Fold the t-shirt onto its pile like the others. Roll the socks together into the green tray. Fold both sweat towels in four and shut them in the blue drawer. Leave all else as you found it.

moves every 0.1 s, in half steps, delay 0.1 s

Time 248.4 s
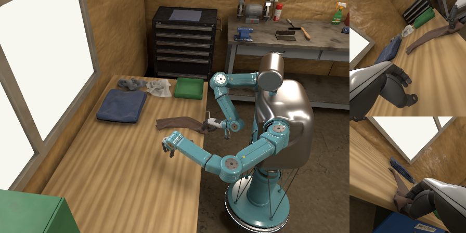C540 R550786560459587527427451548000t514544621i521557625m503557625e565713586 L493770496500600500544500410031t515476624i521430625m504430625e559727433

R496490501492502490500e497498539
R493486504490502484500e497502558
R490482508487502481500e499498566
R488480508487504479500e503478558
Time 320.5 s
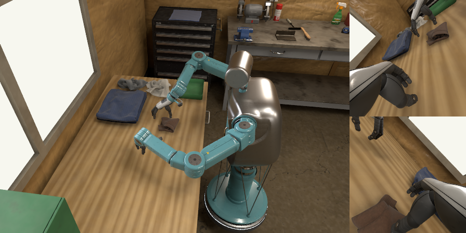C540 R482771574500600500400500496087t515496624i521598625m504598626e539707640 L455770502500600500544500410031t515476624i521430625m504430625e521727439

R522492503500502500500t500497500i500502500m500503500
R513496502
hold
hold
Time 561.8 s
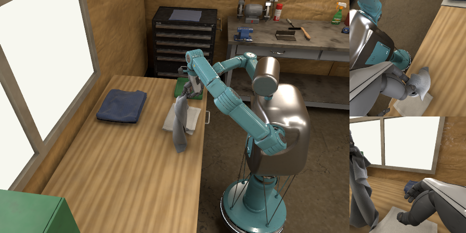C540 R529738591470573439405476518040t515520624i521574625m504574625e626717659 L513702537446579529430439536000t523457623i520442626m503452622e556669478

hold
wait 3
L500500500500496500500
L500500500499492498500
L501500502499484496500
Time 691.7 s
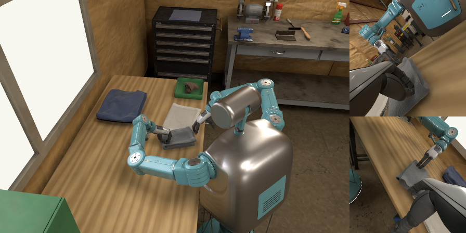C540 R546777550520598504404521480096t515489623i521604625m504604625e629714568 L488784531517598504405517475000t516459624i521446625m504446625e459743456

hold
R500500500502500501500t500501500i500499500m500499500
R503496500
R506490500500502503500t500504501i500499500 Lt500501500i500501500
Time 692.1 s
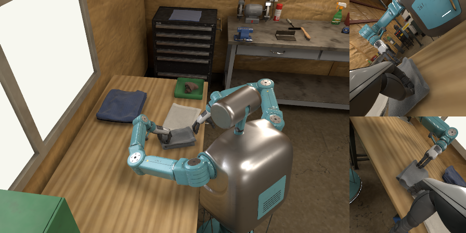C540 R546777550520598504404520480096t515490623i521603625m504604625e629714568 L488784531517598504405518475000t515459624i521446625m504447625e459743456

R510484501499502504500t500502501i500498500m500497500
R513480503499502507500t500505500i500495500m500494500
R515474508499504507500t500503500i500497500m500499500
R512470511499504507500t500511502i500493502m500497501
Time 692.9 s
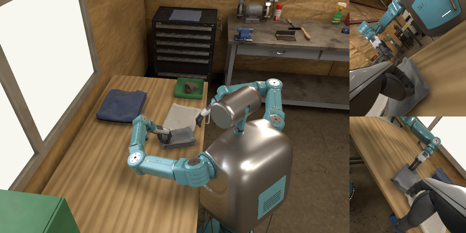C540 R550766554510599503402510485080t515500625i521594626m504596625e639712566 L488784531517598504405518475000t516459624i521447626m504447625e459744456

R505466531499506510500t500503500i500496500m500495500e524490491
R505464534499508510500t500509500i500491500m500491500
R505462536499508510500t500509500i500496500m500495500
R504462541498510511500t500510500i500496500m500495500
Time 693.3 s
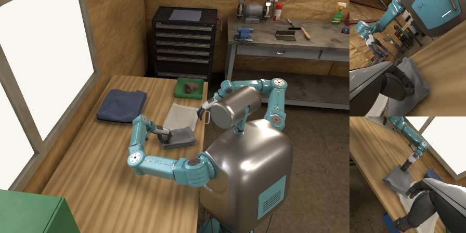C540 R551759560502600502401503490067t515506625i521587626m505588625e645711564 L488784531517598504405518475000t516459624i521447626m504447625e459744456

R502462544498510511500t500503500i500496500m500495500
R500464545499508510500t500502500
R499466544501508508500t500502500i500496500m500495500
R501474535499508507500t500503500i500495500m500495500
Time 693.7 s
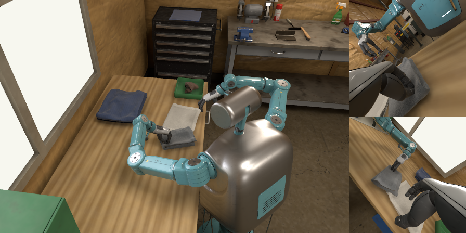C540 R551751569495600501400495497057t515511625i521583626m505583625e648711563 L488784531517598504405518475000t516459624i521447626m504447625e459744456

R500482524500506506500t500503500m500495500
R499490513500502503500t500503500i500496500
Rt500506499i500496499
R499500502t501516497i500489498m500495498
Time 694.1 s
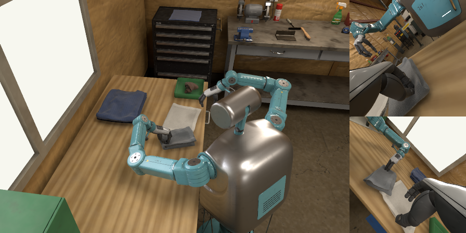C540 R551747574491600501400491500048t515515625i521578626m505578625e649710563 L488784531517598504405518475000t516459624i521447626m504447625e459744456

Rt500501500i500498500m500499500
Ri500503501
hold
R497502495500504500500
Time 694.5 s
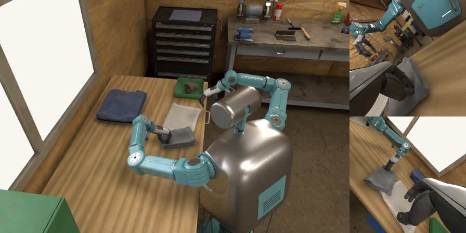C540 R551747574491600501400491500042t515519624i521575625m505576625e649710563 L488784531517598504405518475000t516459624i521447626m504447625e459744456

R491502486500510500500t500499500
R481504476500516497500
R472508465498524496500t500501500i500499500
R466512457498530496500e469476508
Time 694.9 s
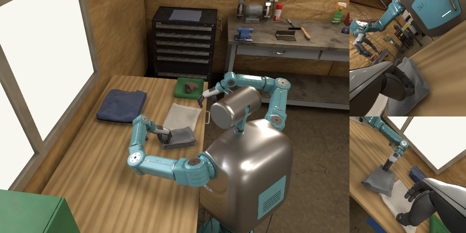C540 R548748570493600501401493509044t515517624i521577626m505576625e648710563 L488784531517598504405517475000t516459624i521447626m504447625e459744456

R464514453498536496500m499499500
R465516451498538496500
R467520453495538496500i500499500m500499500
R469520454495538496500
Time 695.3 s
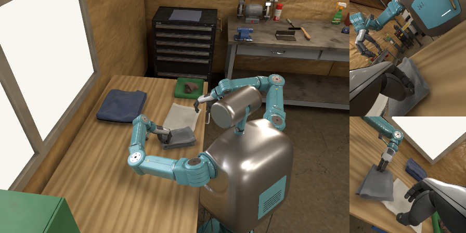C540 R541751560496600502406496534043t515518624i521576626m504575625e639705565 L488784531517598504405517475000t515459624i521447626m504447625e459743456

R470522455497538497500t500501500
R472522459498538499500
R475524462498538499500e424490502
R478524462497538497500e422488498
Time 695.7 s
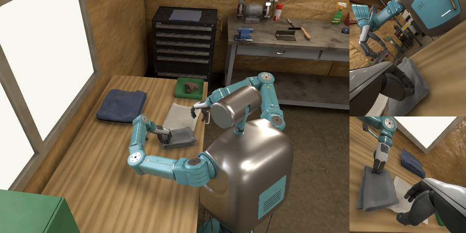C540 R535756552498600501418498558042t515519625i521575626m504575625e625703567 L488784531517598504405517475000t515459624i521447626m504447625e459743456

R479524463498538499500i500499500m500499500
R482526466500538500500
R484528467500536500500
R484528470498536499500
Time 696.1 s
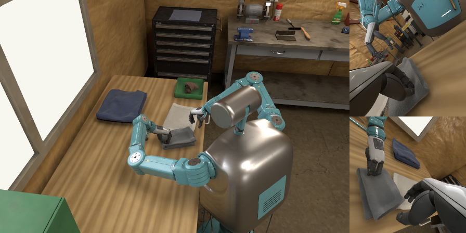C540 R531761544499600500437499578041t515519625i521574626m504574625e609702566 L488784531517598504405517475000t515459624i521447626m504447625e459743456

R487530473498538499500t500501500
R488534474500538500500e429514481
R490536475500536500500e433518479
R492534479500534500500e443518480
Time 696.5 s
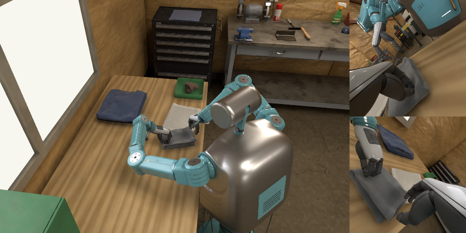C540 R529768538499600500460500592040t515519625i521574626m504574625e594705563 L488784531517598504405517475000t515459624i521447626m504447625e459743456

R495530482500530500500
R498524487500520500500
R498516493500512500500
hold
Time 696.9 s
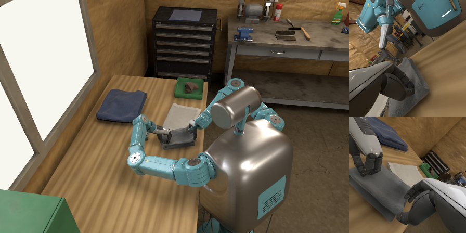C540 R527773535499600500478500597040t515519625i521574626m504574625e584708560 L488784531517598504405517475000t515459624i521447626m504447625e459744456

R500502500500502500500
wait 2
R497502500
R497506500
R497512500
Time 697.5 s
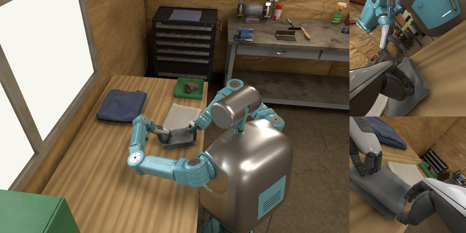C540 R527774535499600500480500598040t515519625i521574626m504574625e583709559 L488784531517598504405517475000t515459624i521447626m504447625e459744456

R496516499498500499500
R496522499
R496524499
R496522499
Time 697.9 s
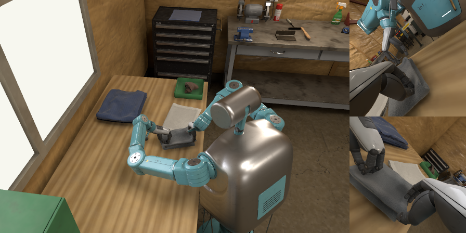C540 R527777535500600500480500598040t515519625i521574626m504574625e582711559 L488784531517598504405517475000t515459624i521447626m504447625e459744456

R496518499
R497514500
R497510500
hold
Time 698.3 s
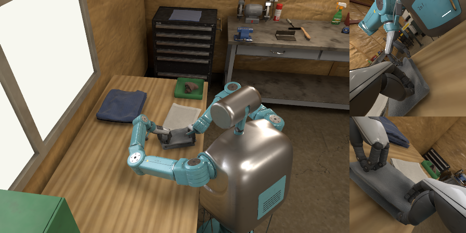C540 R526781534500600500480500598040t515519625i521574626m504574625e581714559 L488784531517598504405517475000t515459624i521447626m504447625e459744456

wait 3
Rt500503500i500497500m500497500
Rt500505499i500496499m500499499
Rt501514497i500490498m500496499
Rt500503500i500497500m500499500
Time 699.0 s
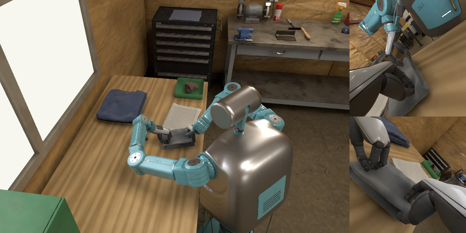C540 R526782534500600500479500598036t515522624i521572625m504573625e581714559 L488784531517598504405517475000t515459624i521447626m504447625e459744456

Rt501511498i500492499m500495500
Rt502523492i499484495m500490497
Rt503533486i499477492m500486496
Rt503526488i499482493m500488497
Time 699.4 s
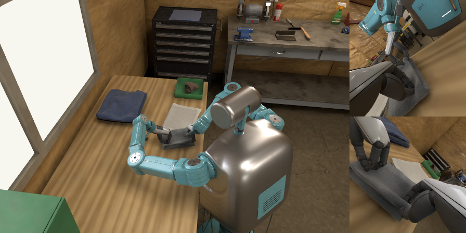C540 R526782534500600500479500598013t516536622i521561623m504567624e581714559 L488784531517598504405517475000t515459624i521447626m504447625e459744456

Ri500484494
Rt502521490i500483493m500494498
Rt503523489i500481493m500492498
Rt502524488i499480492m500492497
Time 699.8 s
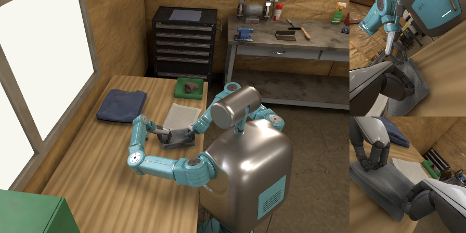C540 R526782534500600500480500598002t517542620i521558623m504559623e581714559 L488784531517598504405518475000t515459624i521447626m504447625e459744456

Rt502525487i498479491m501491497
Rt501527486i495479491m501491497
Rt501528486
Rt502528485i494479490m500491496
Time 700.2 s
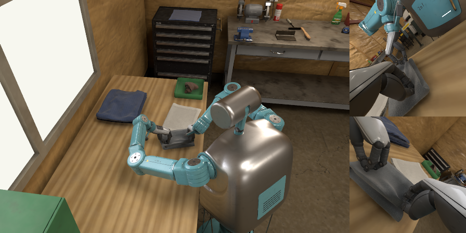C540 R526782534500600500480500598000t518542621i525556624m505556623e581714559 L488784531517598504405518475000t515459624i521447626m504447625e459744456

Rt502529484i494478489m500490496
Rt502529484i495477489
hold
Rt503530484i496476489m501490496
Ri498475488
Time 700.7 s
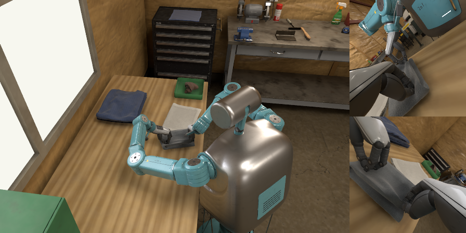C540 R526782534500600500480500598000t516542622i522557625m503555624e581714559 L488784531517598504405518475000t515459624i521447626m504447625e459744456

Rt505531483m501489495
Ri497474487
hold
R500498500t504532482m502489495
R500496500
R500492497
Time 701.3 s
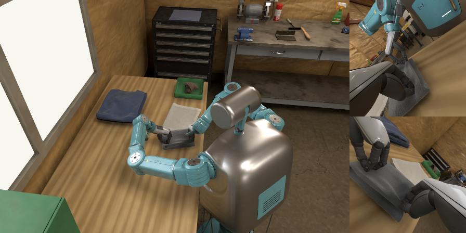C540 R526781534500600500480500598000t516542622i522556625m503555624e581714559 L488784531517598504405518475000t515459624i521447626m504447625e459744456

R500488494501502498500
R501488490501504498500
R502492483500508500500m502488494
R503498479500508500500
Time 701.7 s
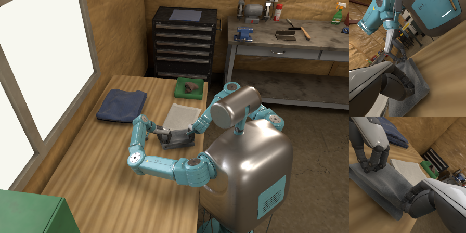C540 R526779533500600500482500598000t516542622i522556625m503555624e580713558 L488784531517598504405518475000t515459624i521447626m504447625e459744456

R503500476500510500500
R501502480500508500500
R499506492e489500491
R500510500
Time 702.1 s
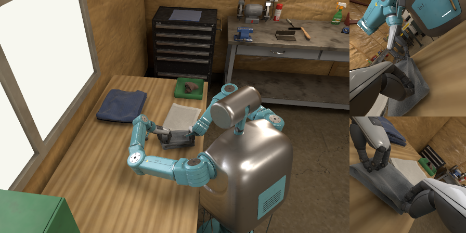C540 R526779528500600500488500599000t516542622i523556625m504555624e577714556 L488784531517598504405518475000t515459624i521447626m504446626e459744456

R500510503
R500508503
hold
hold
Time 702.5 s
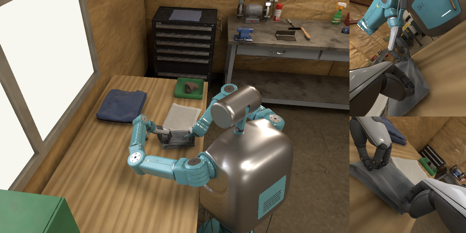C540 R526781529500600500487500599000t516542622i523556625m504555624e576715555 L488784531517598504405517475000t515459624i521447626m504447626e459743456

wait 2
R501502498
Rt503530485i497476489m500489495 Lt500502501
R500502497t501517493i497486494m500494497 Lt500503501i500498500m500498500
Rt499498500i499499499m500502500 Lt500504501i500496500m500497500
R500500497500502500500t500492502i500503500m501505501 L497502500t500505501i500496500m500496500
R500500497t500490502i500503500m501506501 Lt500506501i500496500m500496500
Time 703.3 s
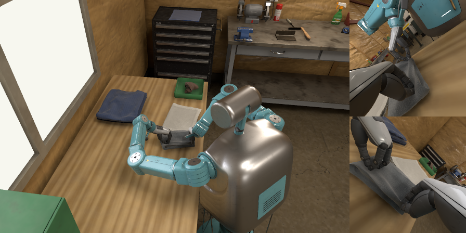C540 R526781528500600500488500599002t516541623i521558626m503557625e576715555 L488784531517598504405517475000t515459624i521445625m504445625e459743456

R500500497t500489501i500505499m501506500 L500500500t499507501i500497500
R500500497t500492500i500505499
Rt500496500m500503500 Lt499507501
Rt500498500i500504500m500503500 Li500498501
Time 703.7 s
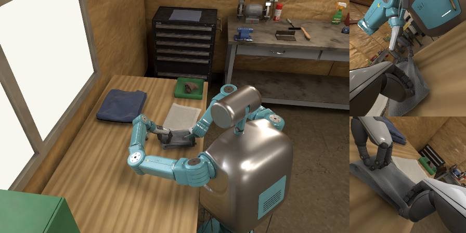C540 R526781528500600500488500599019t515529624i521563625m504563625e576715555 L488784531517598504405517475004t515462624i521443625m504442625e459743456

R501500498t500499500m500503500 Lt500506502
Rt500497500i500503501m500504500 L497500500t500499500i500501500
Lt501493498i500505498m500502499
L500500500t501489496i500508497m500504498
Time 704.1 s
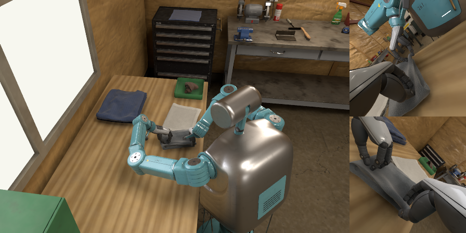C540 R527781527500600500488500599025t515527624i521567625m504567625e576715555 L487783531517598504405517475005t515462624i521442625m504442625e459743456

L500500500t501493498i500505498m500503499
Rt500498500i500502500m500502500
L500498500
R500494500t500497500i500503500m500503500 L500494500t500499500i499501500
R502484501500496500500 L500486500t500503501i500499501m500498501
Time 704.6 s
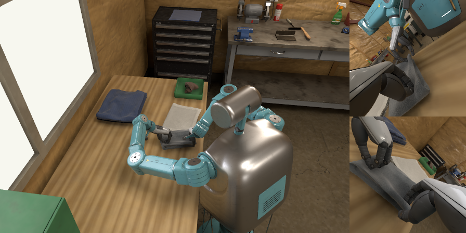C540 R527781527500600500488500599030t515525624i521569626m504569625e576715555 L487783531517598504405517475000t516456622i521446624m504445624e459743456

R502474501500494500500t500497500i500503500m500502500 L500478500t500510502i500494501m500494501
R502468501499492502500e510468504 L502472501t500512502i500493501m500493501
R502464501498490499500t500498500i500502500m500502500e510458501 L500472500
R500464503498490499500 L500472500t500507500i500494500m500495500
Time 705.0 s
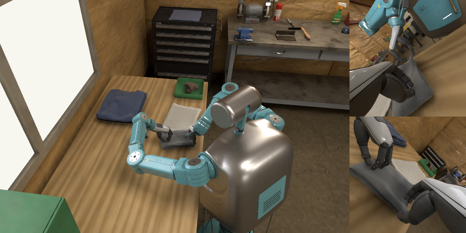C540 R527776528500600500485500599035t515522624i521572626m504572625e577711556 L487779531517598504405517475009t515464624i521441625m504440625e458741456

R503466508500488500500t500498500i500502500m500502500 L500472500m500496500
R510470516500484500500m500502500 L501476498500498500500t500504500i500496500m500496500
R516470524500478500500t500497500i500502500m500502500 L503476497499496502500t500504500i500496500m500496500
R521468537500474500500m500502500 L505476494500494503500t500504500
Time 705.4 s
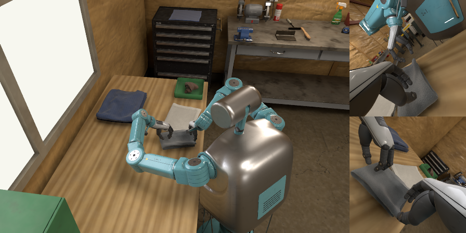C540 R528769529500600500475500597039t515520624i521574626m504574625e582705557 L488774530517598504405517474021t515471624i521435625m504435625e458739456

R526468546500472500500t500497500i500502500m500502500 L507476492500492503500t500504500i500496500m500496500
R531468553500468500500 L507476492499492504500
R535470557500464500500t500498500i500502500m500502500 L508476494499490504500t500503500i500497500m500497500
R538470563500462500500e619492522 L509478492499490504500
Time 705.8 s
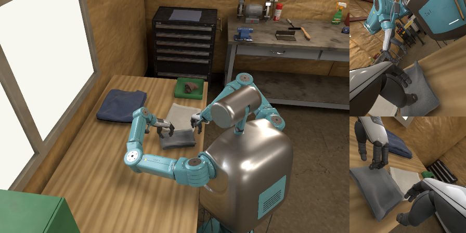C540 R533763538500600500456500590044t515517624i521576626m504576625e598702564 L488769529514599505406515469030t515475624i521431625m504430625e456737454

R540472564499462502500t501498500i500502500m500502500e621494510 L511480491497490503500t500503500i500498500m500498500
R538474563500462500500e621502505 L509480492497490503500i500498500
R537476561500462500500 L511478494499490504500t500502500i500498500m500498500
R535478557500464500500t500499500m500501500 L511480494499490504500
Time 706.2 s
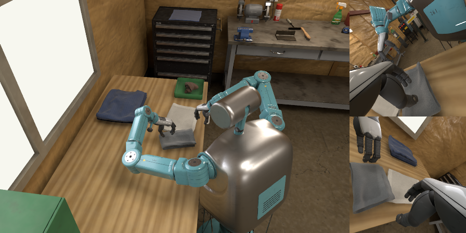C540 R541757551500600500433500574048t515515624i521578626m504578625e623701567 L490764528511599504408512462035t515478624i521428625m504428625e454735451

R533482550500464500500 L511484496497490503500t500501500
R531484543500466500500 L510484498497492503500
R528488538502468501500t500499500i500501500 L513484498497494503500e496482499
R527488536502468504500 L514484499499494502500
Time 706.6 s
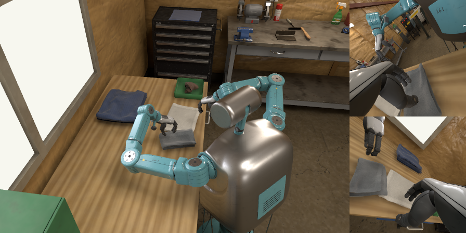C540 R548753562500600499416501555049t515515624i521578626m504579625e641704564 L493760527508600504411508456037t515479624i521427625m504427625e453733450

R527488536502470504500 L514484502499494502500t500501500i500499500
R526488534500470506500 L514484502499494504500
R526490531501470508500m500501500 L517486502499494504500
R528490532501468508500 L517486504499494502500
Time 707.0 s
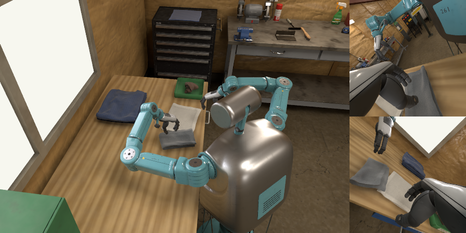C540 R553750569497600499406497535050t515514624i521579626m504579625e650708561 L495757527505600503413506452038t515480624i521426625m504427625e453730451

R528490532502468510500 L519486506499494502500m500499500
R526490531501470511500 L519486506499494502500
R526490531499470513500 L520486504499494502500
R526492528499470513500 L522488506499496502500
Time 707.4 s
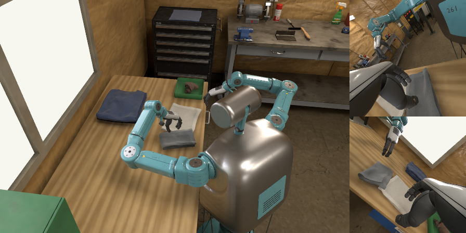C540 R559748576490599498401490513051t515514624i521579626m504580625e657711559 L499754527503600502415504448039t515480624i521426625m504426625e453728452

R526494528501470514500i500501500 L522490508499496502500
R526496525501470514500 L523490510499494502500
R526496525501470514500 L523488510499494504500
R524496524501470517500 L523490510499496504500
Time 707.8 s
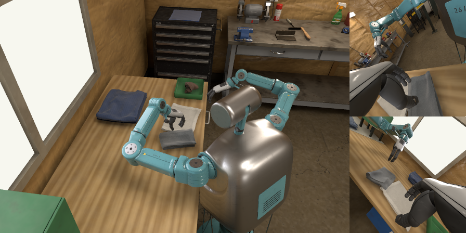C540 R564746582480598495402480492051t515514624i521580626m504580625e660714557 L504751529502600501417502444039t515480624i521426625m504426625e455726455

R523498520501472517500 L523492510499496502500
R520498517501474514500 L522494508500496500500
R515500513499480510500 L518494507
R509500508499486507500 L512496505499498502500
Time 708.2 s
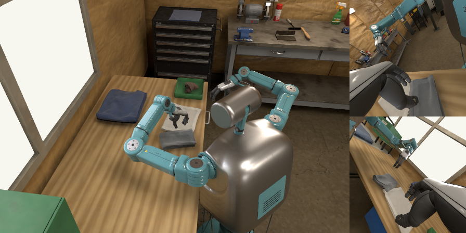C540 R568745586471595490409469473051t515514624i521580626m504580625e659716558 L509750531500600500419500442039t515480624i521426625m504426625e456724459

R505502504500492503500 L507498504
R502500501
hold
hold
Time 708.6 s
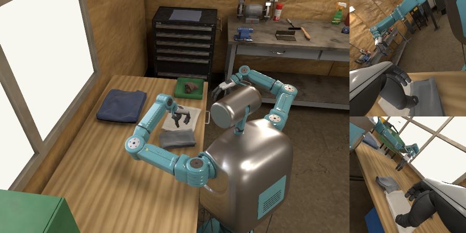C540 R570745587468594488412466466051t515514624i521580626m504580625e658717558 L510749532500600500419500441039t515480624i521426625m504426625e457723461

B500498502
B501493507
B503484513
B505475521
